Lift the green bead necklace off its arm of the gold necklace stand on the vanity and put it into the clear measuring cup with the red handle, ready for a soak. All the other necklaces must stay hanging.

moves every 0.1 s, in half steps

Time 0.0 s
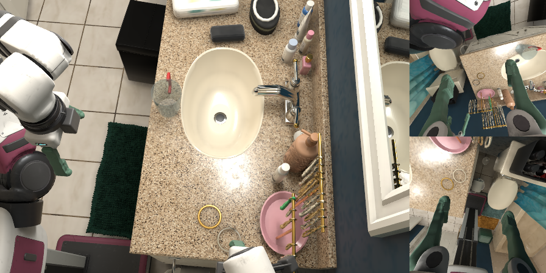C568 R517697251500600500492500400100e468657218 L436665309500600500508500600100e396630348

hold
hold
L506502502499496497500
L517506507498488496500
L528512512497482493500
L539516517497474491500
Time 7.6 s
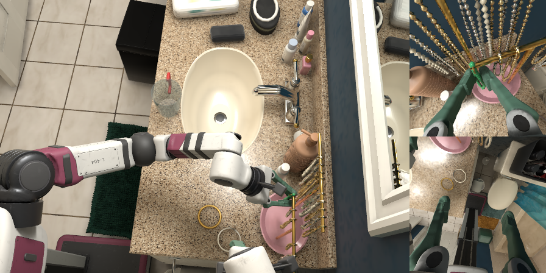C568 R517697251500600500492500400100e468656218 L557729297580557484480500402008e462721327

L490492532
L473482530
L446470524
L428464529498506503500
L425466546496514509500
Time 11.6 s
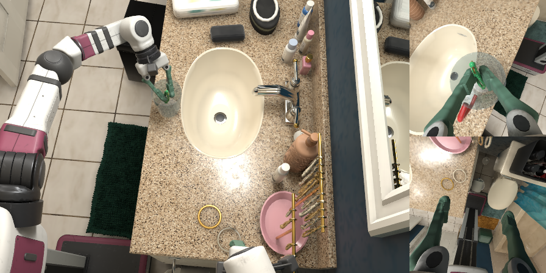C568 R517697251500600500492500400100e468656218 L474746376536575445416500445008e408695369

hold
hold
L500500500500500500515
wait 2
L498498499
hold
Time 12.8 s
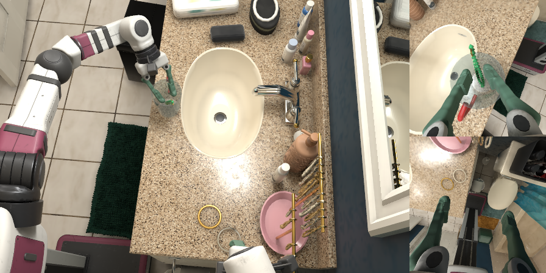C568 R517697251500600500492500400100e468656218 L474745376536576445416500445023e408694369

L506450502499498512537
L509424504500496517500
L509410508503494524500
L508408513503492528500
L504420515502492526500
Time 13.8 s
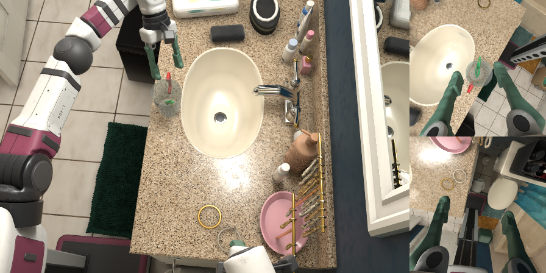C568 R517697251500600500492500400100e468656218 L476716380517584449425478438060e424681368

hold
hold
hold
hold
hold
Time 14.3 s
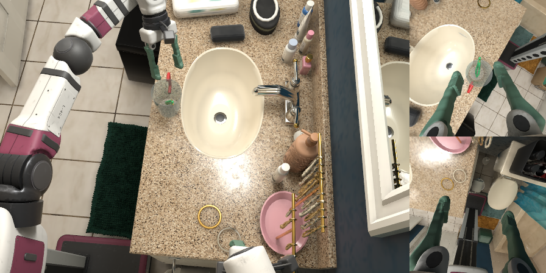C568 R517697251500600500492500400100e468656218 L476716380517584449425478438060e424681368

hold
hold
hold
hold
hold
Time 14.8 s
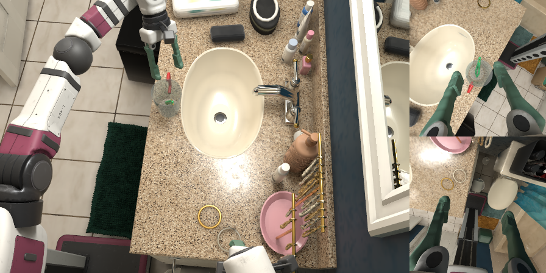C568 R517697251500600500492500400100e468656218 L476716380517584449425478438060e424681368

done
